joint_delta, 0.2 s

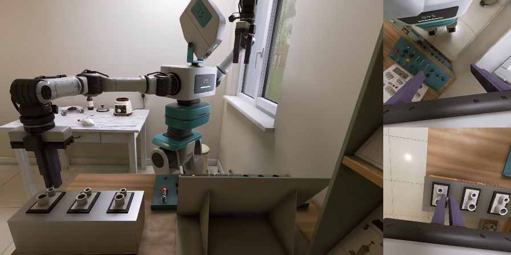R joints 85 112 -83 63 91 -94 2, 137 -767 187, 0 2 -100, 77 64 1, 10. L joints 144 13 -89 74 -40 114 -107, 320 40 546, 0 0 -100, 0 100 0, 128. Torso joints 393. Base. Camera 720 -933 539, -54 78 -33, 81 59 5

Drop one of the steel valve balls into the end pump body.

R494462496407492520444490 L500500500500500501500500 B500500500
